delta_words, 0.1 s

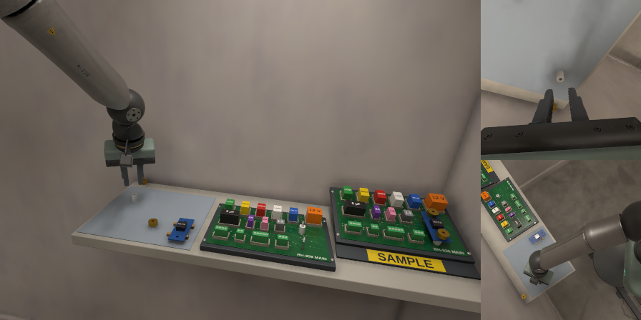R -265 338 665, -12 94 32, -94 -1 -35, 23. Base. Camera 401, 2 37 93, 100 -6 0

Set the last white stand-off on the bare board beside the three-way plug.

R down 3 tipaway 0 B500500500
